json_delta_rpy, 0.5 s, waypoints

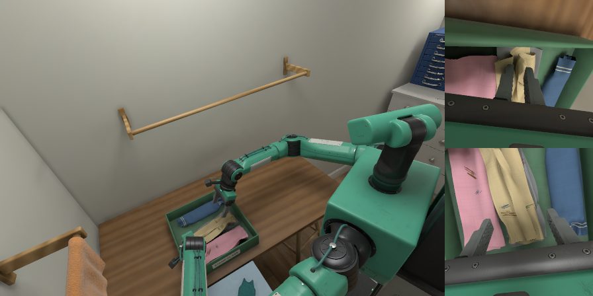R 565 230 914, 16 39 -91, 95 -31 3, 80. L 578 414 826, 56 -15 -81, 78 -22 58, 16. Base. Camera 29 605 1730, 61 -52 -60, -71 -69 -13

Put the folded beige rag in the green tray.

{"right": {"position": {"x": -0.5, "y": -0.2, "z": -0.6}, "rotation": {"roll": -0.2, "pitch": 0.1, "yaw": -0.1}}, "left": {"position": {"x": 7.1, "y": -1.5, "z": 4.0}, "rotation": {"roll": 0.2, "pitch": -0.1, "yaw": 0.1}, "grip": 0.27}, "base": {"forward": 0.1, "left": 0.0, "turn_left": 0.0}}
